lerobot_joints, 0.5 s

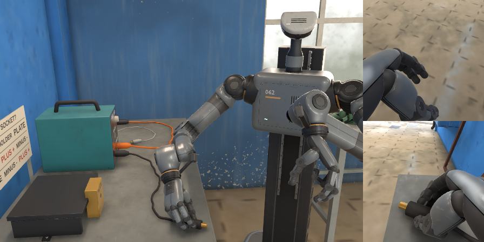R joints 23 42 -22 100 62 -58 26, 623 -165 21, -10 50 -86, 98 21 0, 19, tips 16 30 123, 25 66 124, 6 66 124, -13 40 62. L joints 47 40 -33 116 32 -116 139, 608 151 206, 43 -39 -82, -24 -92 31, 54, tips 17 -11 124, 27 -82 125, 6 -82 125, -13 -40 67. Torso joints 580. Base. Camera 1398 231 631, -83 -46 -31, -47 88 -2
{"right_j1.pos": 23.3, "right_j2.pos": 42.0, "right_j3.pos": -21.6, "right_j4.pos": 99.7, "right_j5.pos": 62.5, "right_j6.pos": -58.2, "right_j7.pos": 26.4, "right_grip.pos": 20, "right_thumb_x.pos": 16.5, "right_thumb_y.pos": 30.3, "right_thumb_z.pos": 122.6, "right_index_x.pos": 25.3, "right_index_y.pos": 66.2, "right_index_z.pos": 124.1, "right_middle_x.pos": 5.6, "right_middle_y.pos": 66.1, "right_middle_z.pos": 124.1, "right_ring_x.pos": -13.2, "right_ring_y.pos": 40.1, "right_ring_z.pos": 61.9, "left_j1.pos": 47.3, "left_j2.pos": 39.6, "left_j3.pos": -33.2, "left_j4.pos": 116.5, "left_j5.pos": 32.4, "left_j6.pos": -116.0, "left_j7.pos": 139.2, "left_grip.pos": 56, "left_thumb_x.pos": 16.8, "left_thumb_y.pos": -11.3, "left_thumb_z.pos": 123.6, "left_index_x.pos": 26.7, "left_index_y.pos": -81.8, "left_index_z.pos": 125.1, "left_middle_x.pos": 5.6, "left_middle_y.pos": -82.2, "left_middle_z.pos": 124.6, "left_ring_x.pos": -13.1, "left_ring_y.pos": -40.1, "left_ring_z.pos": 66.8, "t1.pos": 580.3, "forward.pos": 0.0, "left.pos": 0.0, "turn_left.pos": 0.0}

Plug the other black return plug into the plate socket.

{"right_j1.pos": 23.3, "right_j2.pos": 42.9, "right_j3.pos": -20.4, "right_j4.pos": 103.3, "right_j5.pos": 57.9, "right_j6.pos": -61.2, "right_j7.pos": 36.5, "right_grip.pos": 5, "right_thumb_x.pos": 22.5, "right_thumb_y.pos": 69.2, "right_thumb_z.pos": 102.7, "right_index_x.pos": 23.3, "right_index_y.pos": 43.6, "right_index_z.pos": 115.5, "right_middle_x.pos": 5.6, "right_middle_y.pos": 42.6, "right_middle_z.pos": 112.8, "right_ring_x.pos": -13.2, "right_ring_y.pos": 41.1, "right_ring_z.pos": 57.5, "left_j1.pos": 47.3, "left_j2.pos": 39.6, "left_j3.pos": -33.2, "left_j4.pos": 116.5, "left_j5.pos": 32.4, "left_j6.pos": -116.0, "left_j7.pos": 139.1, "left_grip.pos": 57, "left_thumb_x.pos": 16.2, "left_thumb_y.pos": -11.4, "left_thumb_z.pos": 123.9, "left_index_x.pos": 26.5, "left_index_y.pos": -81.7, "left_index_z.pos": 124.6, "left_middle_x.pos": 5.6, "left_middle_y.pos": -82.1, "left_middle_z.pos": 124.7, "left_ring_x.pos": -13.3, "left_ring_y.pos": -40.1, "left_ring_z.pos": 66.9, "t1.pos": 580.2, "forward.pos": 0.0, "left.pos": 0.0, "turn_left.pos": 0.0}
